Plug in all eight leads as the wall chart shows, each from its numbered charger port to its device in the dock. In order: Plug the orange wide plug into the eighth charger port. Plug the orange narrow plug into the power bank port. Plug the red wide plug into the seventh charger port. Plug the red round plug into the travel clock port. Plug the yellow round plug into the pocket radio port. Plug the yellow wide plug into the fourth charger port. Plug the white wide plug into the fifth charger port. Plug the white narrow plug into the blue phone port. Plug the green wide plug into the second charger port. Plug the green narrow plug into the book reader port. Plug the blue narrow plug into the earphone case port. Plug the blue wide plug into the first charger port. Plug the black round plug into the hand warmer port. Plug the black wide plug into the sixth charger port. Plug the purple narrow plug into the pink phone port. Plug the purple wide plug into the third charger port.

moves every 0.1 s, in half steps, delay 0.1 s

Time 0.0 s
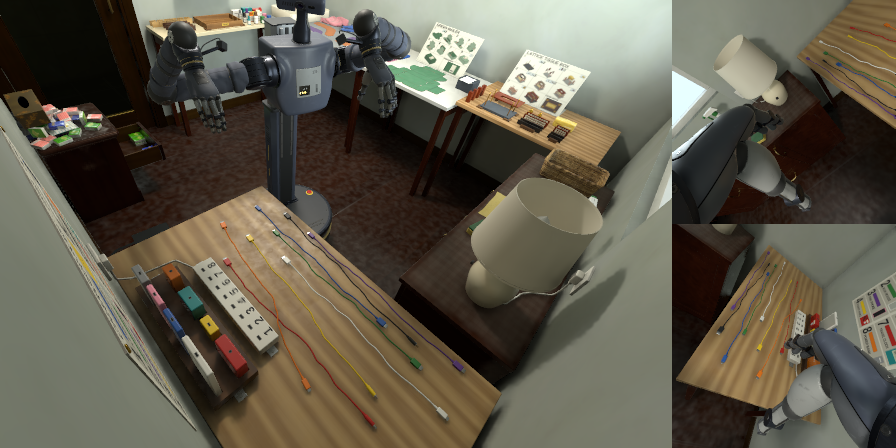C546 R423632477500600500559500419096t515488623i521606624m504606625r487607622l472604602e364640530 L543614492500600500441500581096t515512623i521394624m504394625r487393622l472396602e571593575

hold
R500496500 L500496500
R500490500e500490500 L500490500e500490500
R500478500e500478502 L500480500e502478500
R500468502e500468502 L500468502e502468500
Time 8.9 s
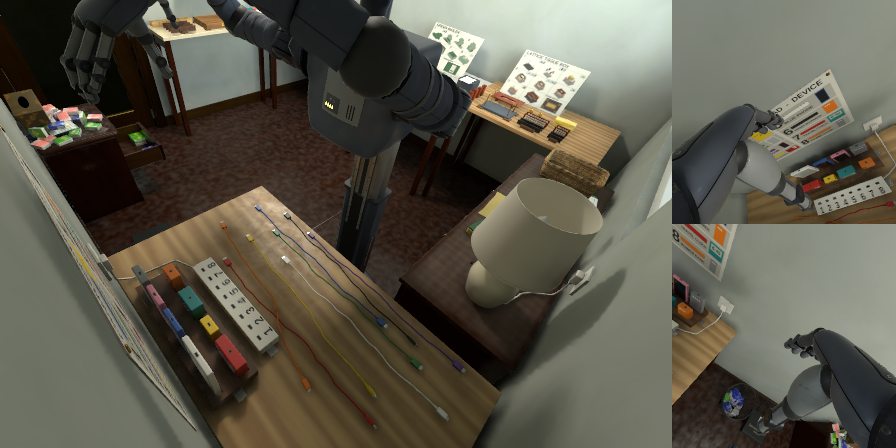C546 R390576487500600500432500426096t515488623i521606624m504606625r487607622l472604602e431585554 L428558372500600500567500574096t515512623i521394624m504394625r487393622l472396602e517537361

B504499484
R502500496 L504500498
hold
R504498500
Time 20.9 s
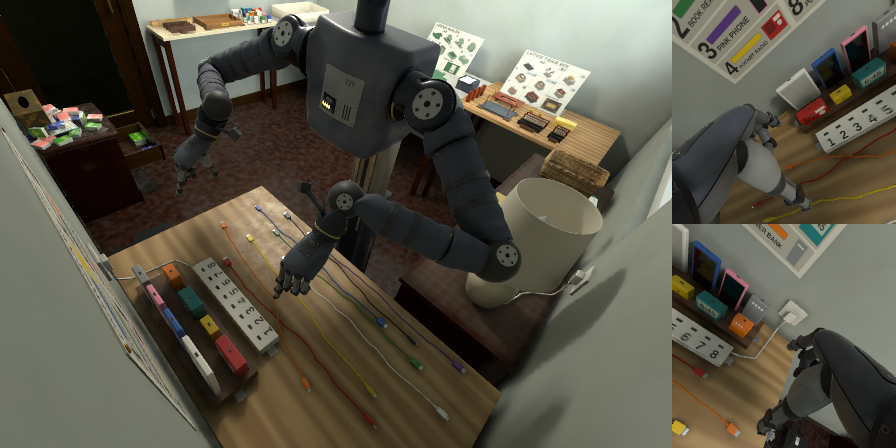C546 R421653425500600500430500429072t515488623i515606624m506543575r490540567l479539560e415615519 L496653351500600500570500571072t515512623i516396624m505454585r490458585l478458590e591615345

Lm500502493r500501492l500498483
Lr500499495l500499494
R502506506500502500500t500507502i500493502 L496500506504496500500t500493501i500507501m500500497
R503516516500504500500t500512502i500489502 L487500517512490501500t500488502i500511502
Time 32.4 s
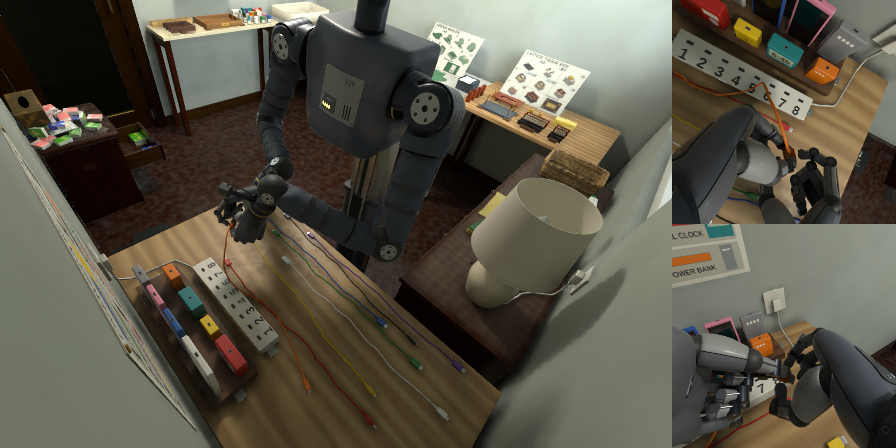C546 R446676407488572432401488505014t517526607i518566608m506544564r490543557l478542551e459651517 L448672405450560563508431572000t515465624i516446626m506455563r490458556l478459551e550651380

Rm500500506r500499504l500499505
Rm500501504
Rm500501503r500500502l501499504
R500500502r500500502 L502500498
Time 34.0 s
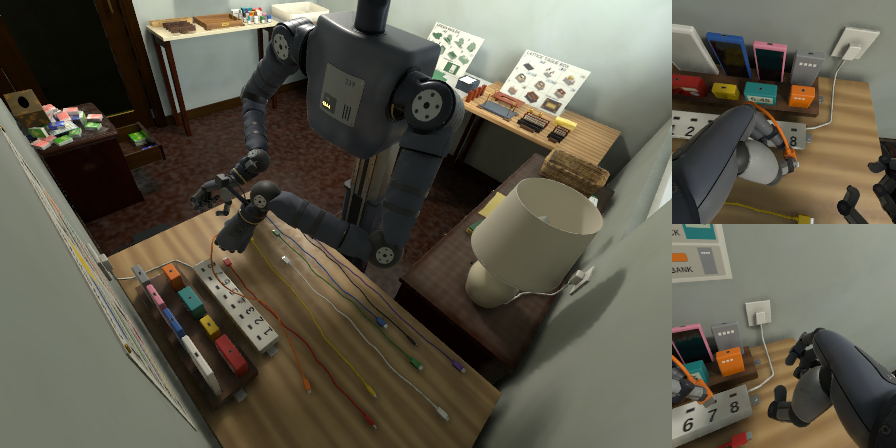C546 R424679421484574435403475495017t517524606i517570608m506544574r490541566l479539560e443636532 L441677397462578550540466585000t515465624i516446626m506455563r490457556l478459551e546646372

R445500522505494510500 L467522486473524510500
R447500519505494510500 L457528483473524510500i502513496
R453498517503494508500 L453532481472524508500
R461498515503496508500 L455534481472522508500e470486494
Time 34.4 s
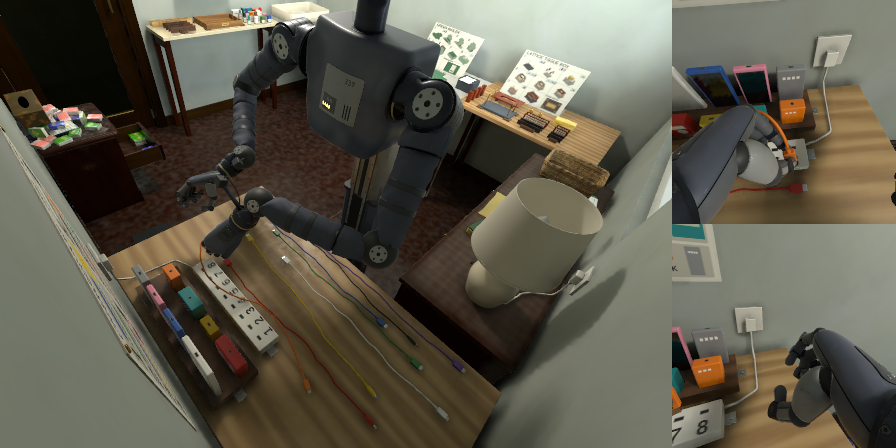C546 R412679425482575437406468489017t517524606i517570608m506544574r490541566l479539560e437629535 L433682394465585539556486581000t515465624i516446626m506455563r490457556l478459551e541644370

R471500512502496506500 L465542484478518507500t501488497i502513495e476492500
R480500507502498504500 L475546490484512505500e484500507
R490498505 L490552495492506503500e493506514
L498548498496504502500e497508516
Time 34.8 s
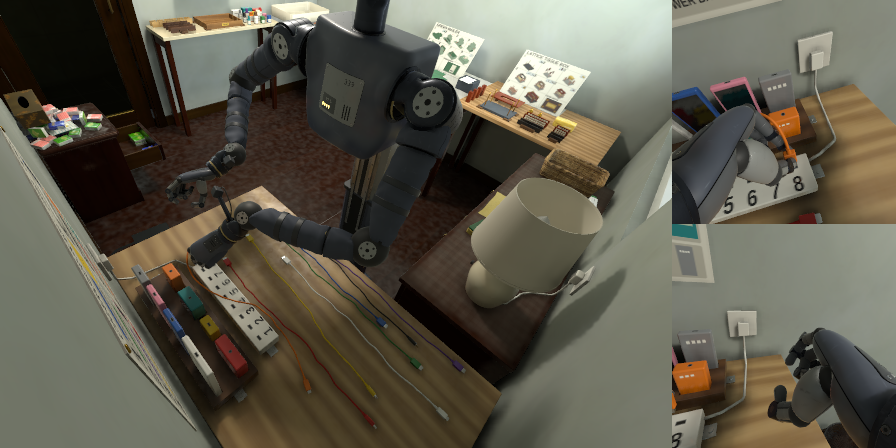C546 R405679428481575437408464486017t517524606i517570608m506544574r490541566l479539560e434625537 L426691390466590529567502574000t514466625i516447626m506455563r490457556l478459551e536642370

R500500500 L502532500e501506512
Le500504504
hold
hold
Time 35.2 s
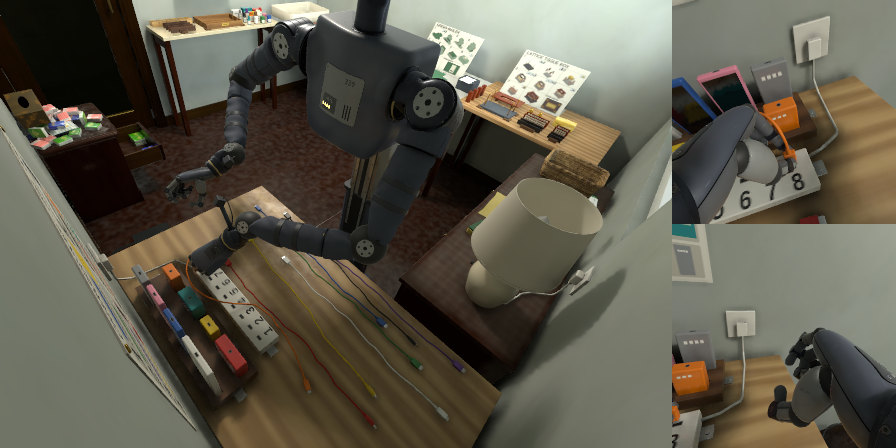C546 R405679428480576438408464486017t517524606i517570608m506544574r490541566l479539560e434625537 L425697390466590528569503573000t514466625i516447626m506455563r490457556l478459551e536643372

hold
L500500500
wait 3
L500504500500496504500
L500510498500492506500
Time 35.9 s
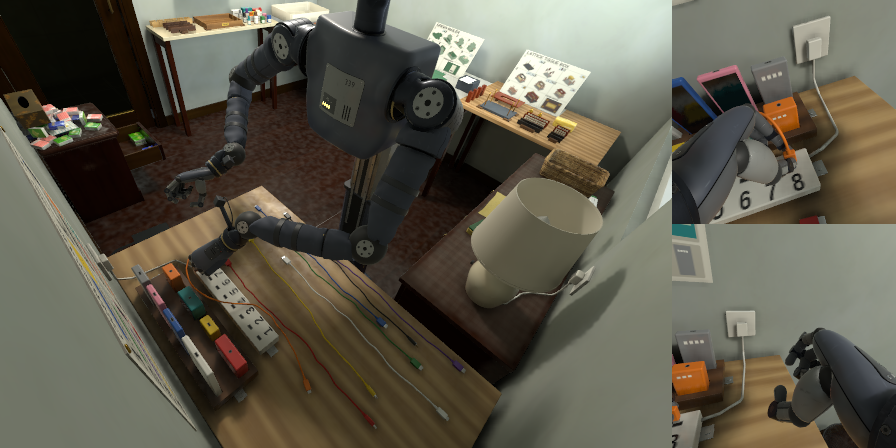C546 R405679428480576437408464486017t517524606i517570608m506544574r490541566l479539560e434625537 L425697390466590528568504573000t514466625i516447626m506455563r490457556l478459551e536643372

L500512498
L500510500
L500508500
L500508500
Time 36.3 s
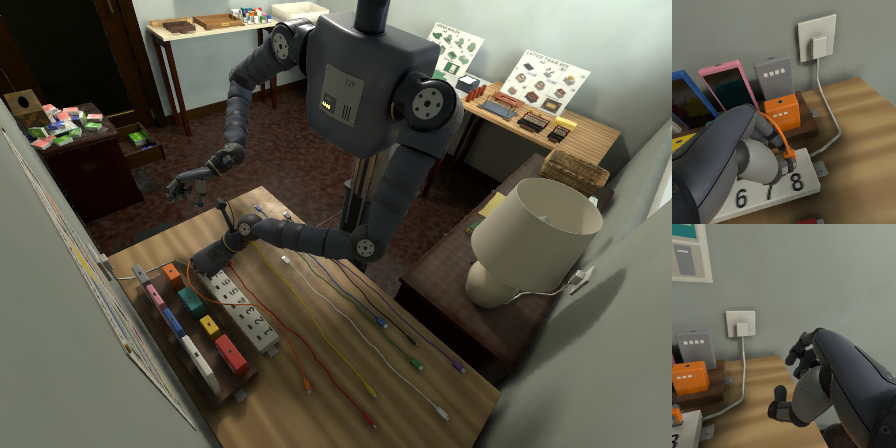C546 R405679428480576437408464486017t517524606i517570608m506544574r490541566l479539560e434625537 L425700389463589527566505575000t514466625i516447626m506455563r490457556l478459551e537645374

L502510500500498500500
L502510500
L502510500
hold
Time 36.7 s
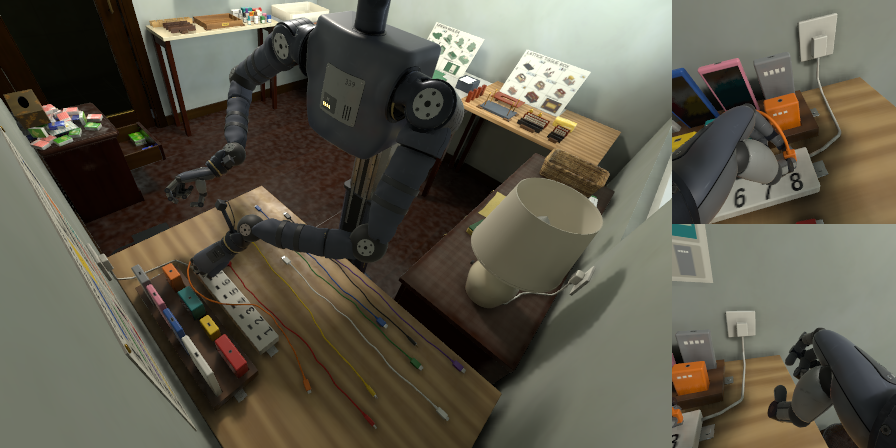C546 R405679428480575437408464486017t517524606i517570608m506544574r490541566l479539560e434625537 L425700389462589527565505576000t514466625i516447626m506455563r490457556l478459551e537645375

hold
Lt503480493i504520492r500500501
Lt503472489i505527487
L504514500t504472488i506528486
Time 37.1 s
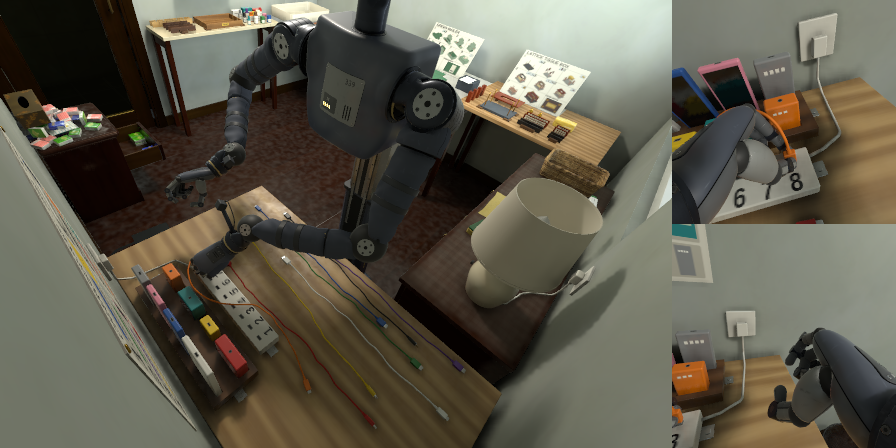C546 R405679428480575437408464486017t517524606i517570608m506544574r490541566l479539560e434625537 L425700389462588527565505576000t515465625i516447626m506455563r490457556l478459551e537645375

L504518500t504471488r500500499
L504522500
L504522500
L506524500
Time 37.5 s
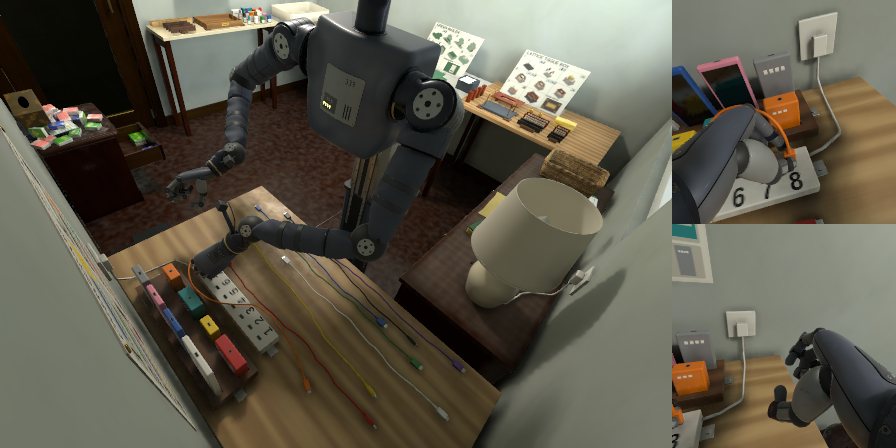C546 R405679428480575437408464486017t517524606i517570608m506544574r490541566l479539560e434625537 L425701389461588527565506576000t515465624i516448626m506455563r490457556l478459551e537645375

L506526500
hold
L504518500
hold
hold
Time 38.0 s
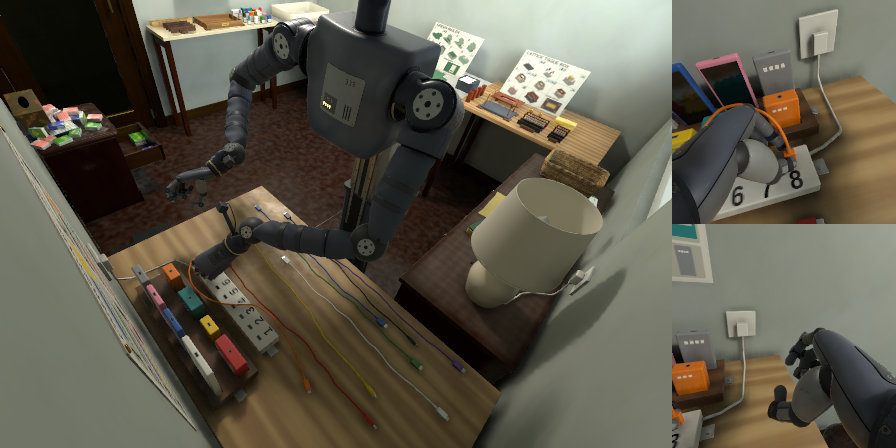C546 R405679428480575437408464486017t517524606i517570608m506544574r490541566l479539560e434625537 L425702389461588527565506576000t515465624i516447626m506455563r490457556l478459551e537646376

L502512500t503475490i505524488r500500501
L500506500t501491496i501506497m500501505r500502503l500501501
L500502500t500510500i499484501m500500506r500501505l501502505
Lt500516500i499479500m500501505r500501505l501502508
L500500500t500517500i499478499m500502505r500501504
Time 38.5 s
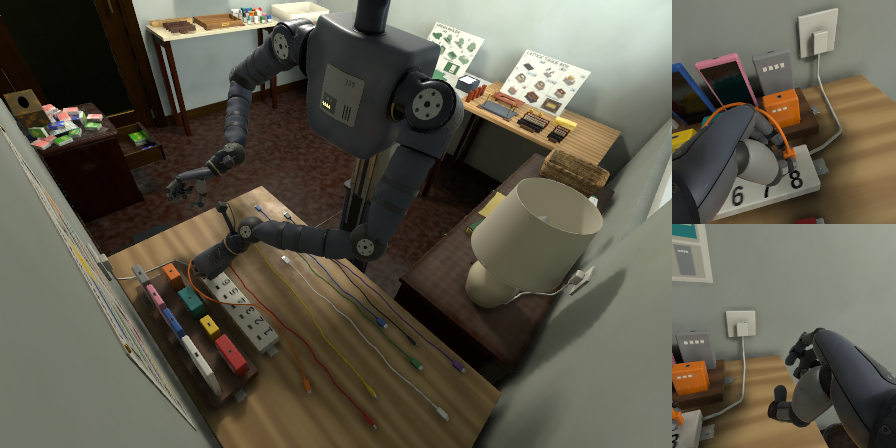C546 R405679428480576437408464486017t517524606i517570608m506544574r490541566l479539560e434625537 L425702389462589527565505576001t515466624i516445626m506456567r490459559l478460553e537646376

Lt500509500i499490499m500502504r500500502
Lm500500504r500500502
L502496500i500501500r500500502
L508482495t500499500e507492484
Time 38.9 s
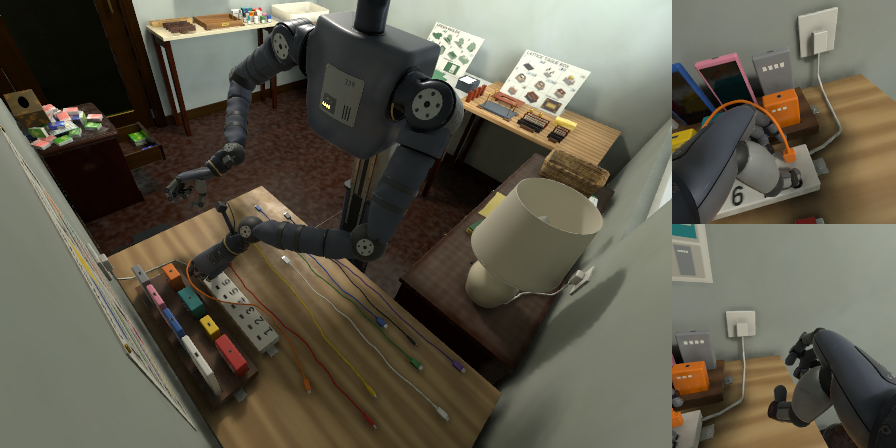C546 R405679428480576437408464486017t517524606i517570608m506544574r490541566l479539560e434625537 L425702390462589527565505576025t515482624i515425625m506458573r490459563l479461559e537646376

L517464489r500500502
L527454488r500501501
L535452490r500501501
L544450493
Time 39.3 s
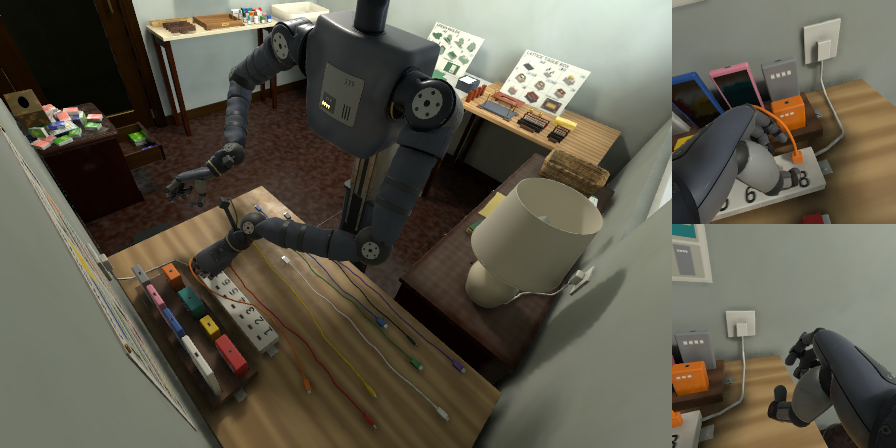C546 R405679428480576437408464486017t517524606i517570608m506544574r490541566l479539560e434625537 L428696388462589526565505576024t515481624i515426625m506457574r490459566l479461559e540644372

L550448495
L544456495e538490469
L532470496
L516484499
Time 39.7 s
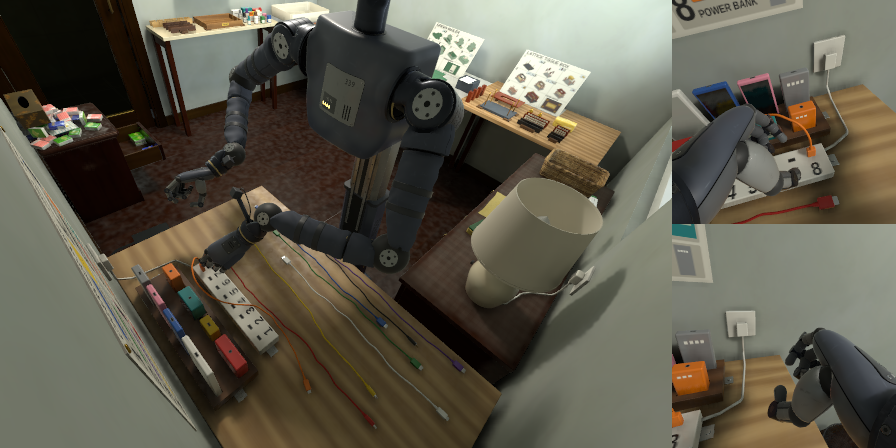C546 R405679428480575437408464486017t517524606i517570608m506544574r490541566l479539560e434625537 L438685387462589526565505576024t515481624i515426625m506457574r490460566l479461559e549643366

hold
L500500500
hold
hold
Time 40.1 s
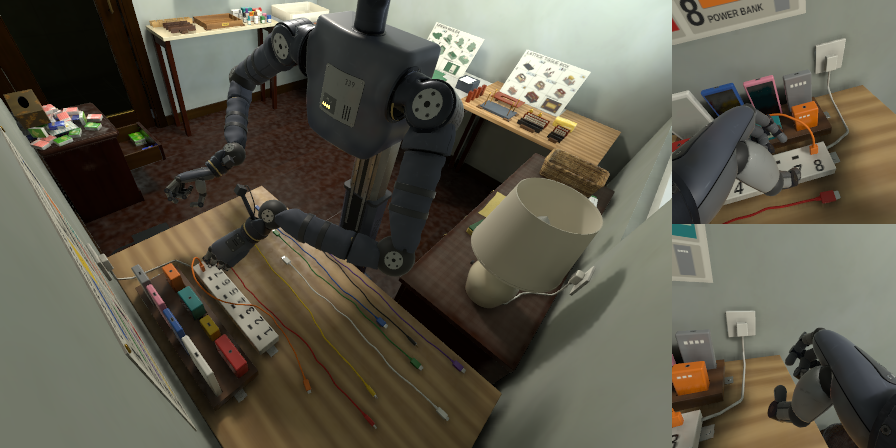C546 R405679428480576437408464486017t517524606i517570608m506544574r490541566l479539560e434625537 L440683387462589527565505576024t515481624i515426625m506457574r490460566l479461559e551642364

Li500499500
Lt500506501i500493501
Lt500516502i500482502
Lt500524500i500476499
Lt500524498i500478497
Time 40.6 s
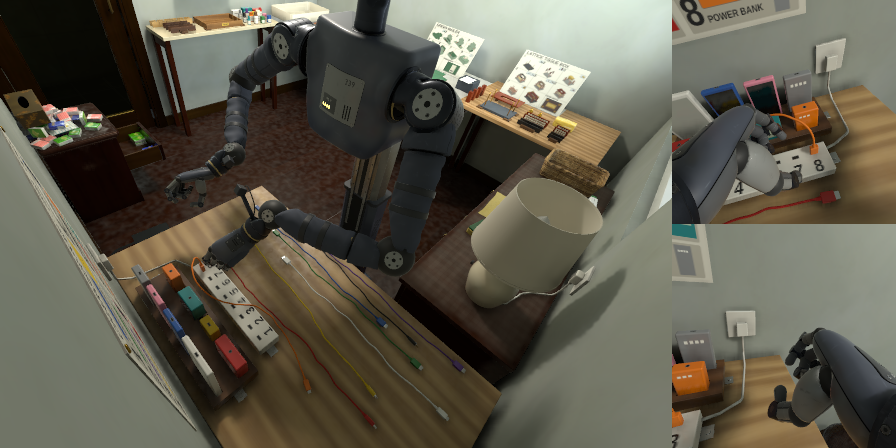C546 R405679428480576438408464486017t517524606i517570608m506544574r490541566l479539560e434625537 L440683387462589527565505576036t515488626i515416627m506457574r490460566l479461559e551642364

Lt500516497
hold
hold
hold
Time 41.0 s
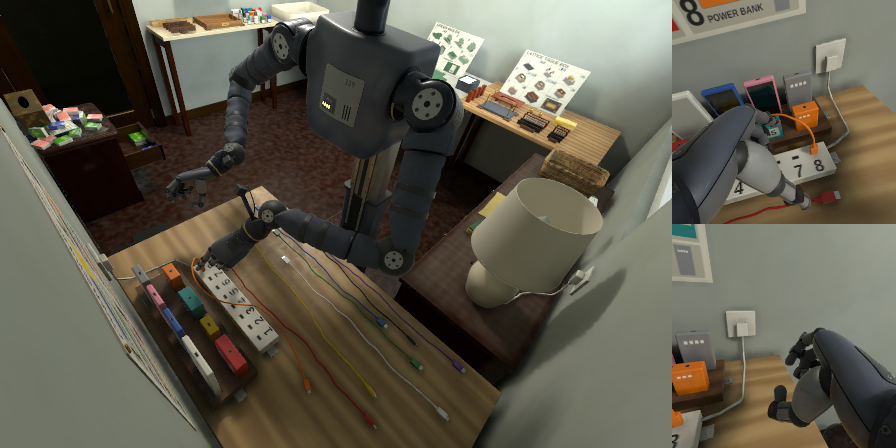C546 R405679428480576437408464486017t517524606i517570608m506544574r490541566l479539560e434625537 L440683387462589527565505576071t515512623i515394624m506457574r490460566l479461559e551642364

Ri500501501
Rt501496506i499506508
Rt501484516i497519516
Rt501474517i498529514
Rt498471509i500523506
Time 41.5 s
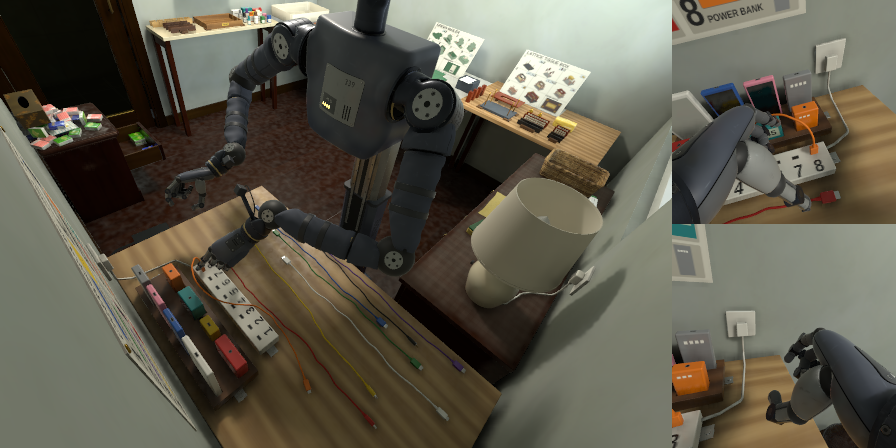C546 R405679428480576437408464486036t518514619i514585622m506544574r490541566l479539560e434625537 L440683387462589527565505576072t515512623i515394624m506457574r490460566l479461559e551642364

Rt498481501
Rt498491498i501505498
Rt498496499i500506498
hold
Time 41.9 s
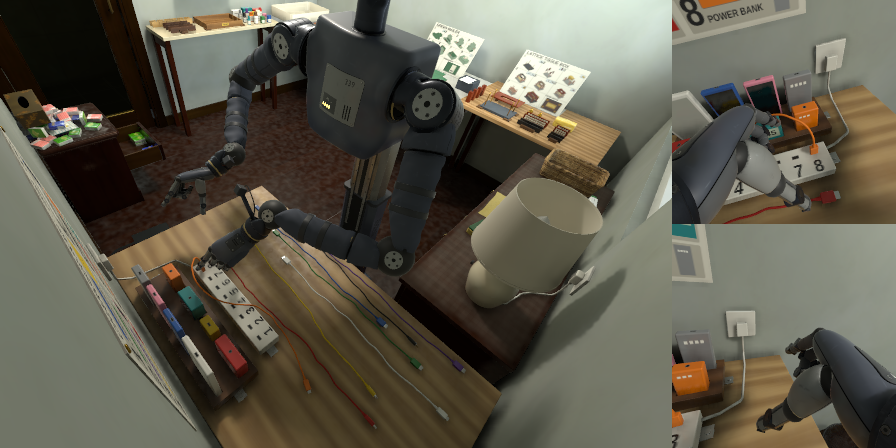C546 R405679428480576437408464486067t516490623i515600625m506544574r490541566l479539560e434625537 L440683387462589527565505576072t515512623i515394624m506457574r490460566l479461559e551642364

Rt500501501i500501500 Lt500499500i500501500
R508494495500500494500t500515502i500491501 L513496485498502498500t500491502i500509502
R521484487501500486500t500511501i500488500 L532488464494504494500t500485501i500512501
R537472480503500478500t500512501i500489500 L548480443491506493500t500485498i500510500
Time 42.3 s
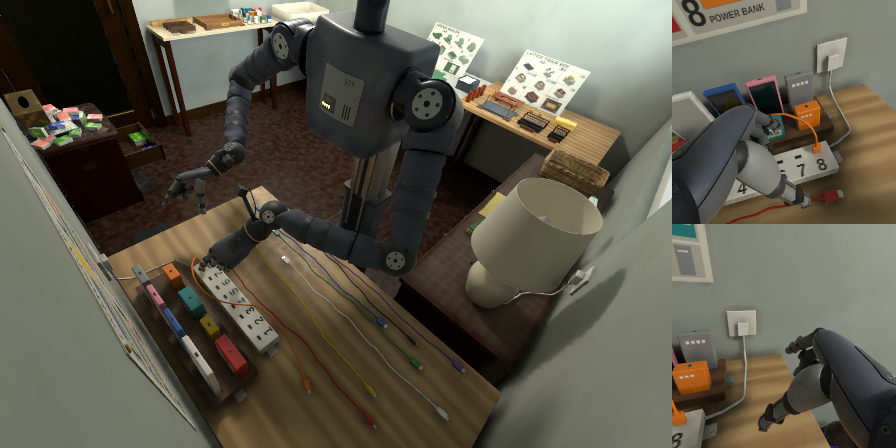C546 R406678427483576437407467486060t515495624i515596626m506544574r490541566l479539560e434625537 L442683385464589526566505575062t515507624i515403626m506457574r490460566l479461559e552642364

R548468475504500472500t500506500i500490500 L560476430491508489500t500489494i500506498e548456443
R552464473506500468500i500488500 L565474424489508489500t500490488i500509488e552446438
R552464471506500466500t500502498i500489500 L567474423489508487500t501490485i501511482
R550464473506500466500t500508499i500489499e480504469 L565474426489510487500t501488488i501509485
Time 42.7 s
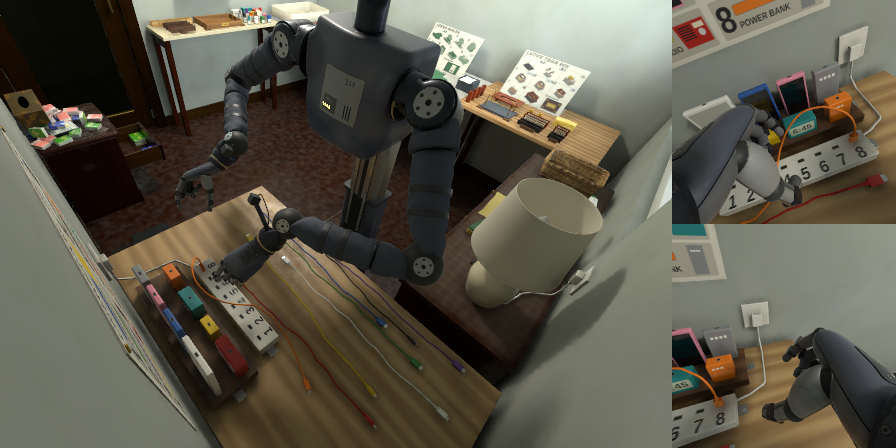C546 R417671422499580440402488486043t515504625i515581626m506544574r490541566l479539560e431625534 L455678370472594520570506571037t515489615i515417619m506457574r490460566l479461559e562634353

R550464473504502466500t500511500i500489500e482506467 L565474426489510487500t501488494i501509493
R552466473504502466500t500511500i500495500 L565474424489508487500t501490498i501511499
R552466473506500466500t500511500i500496500 L567474423489508487500t501492500
R552464473506500466500t500510500i500497500 L565474424489508489500t500499499i500502499m500500499r500500499
